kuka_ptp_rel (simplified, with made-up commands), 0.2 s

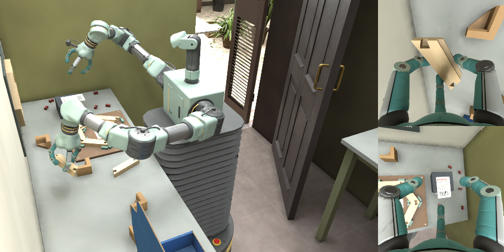R joints 135 68 -97 117 -140 127 -61, 459 -413 279, 54 -25 -81, -49 -87 -5, 83, tips 0 -49 147, 43 25 146, -43 24 146. L joints 100 22 -86 79 -129 109 -128, 620 105 123, 26 -3 -97, -84 -50 -21, 47, tips 0 36 147, 23 -17 145, -24 -17 145. Torso joints 266. Base. Camera 703 1248 1013, -40 -74 -55, -89 45 5

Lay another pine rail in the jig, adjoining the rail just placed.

R: GRIP(83.0)
L: PTP_REL {A1 -0.65, A2 1.85, A3 2.84, A4 9.19, A5 -3.75, A6 -0.32, A7 13.86}
L: GRIP(32.2)
